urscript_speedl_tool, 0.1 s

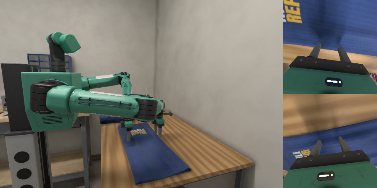R 120 422 894, 0 100 -1, 28 -1 -96, 60. L -87 422 835, 0 100 1, 28 0 -96, 60. Base. Camera 477, 0 15 99, 100 -1 0

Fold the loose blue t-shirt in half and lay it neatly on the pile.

speedl(in_tool([0.000, -0.001, 0.015, 0.00, 0.00, 0.00]), a=5) # right
rq_move(114) # right
speedl(in_tool([-0.006, 0.001, 0.014, 0.00, 0.00, 0.00]), a=5) # left
rq_move(114) # left
set_base([0.000, 0.000, 0.00])
